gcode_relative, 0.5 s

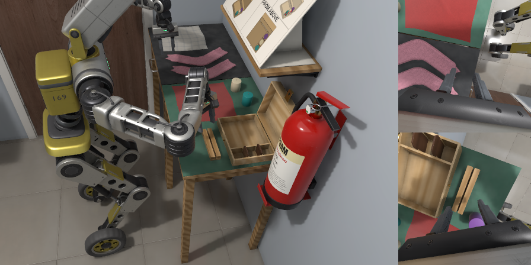R 425 -230 94, 15 -20 -97, -89 -46 -4, 60. L 399 230 133, 6 -19 -98, -99 14 -8, 40. Base. Camera 53 -1061 991, 27 64 -72, 94 -33 6

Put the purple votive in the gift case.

T1 G91 G1 X-51.2 Y56.4 Z4.2 A-5.8 B-1.3 C14.7 S67.8
